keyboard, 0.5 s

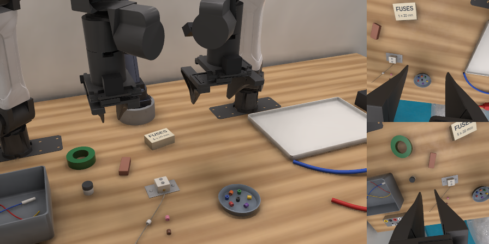R -136 332 584, 0 100 0, 94 0 34, 26. L 56 330 659, -1 100 -1, 95 1 31, 75. Camera 490, 0 51 86, 100 0 0

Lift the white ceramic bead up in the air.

R> d24 f29 s36 i5 e13
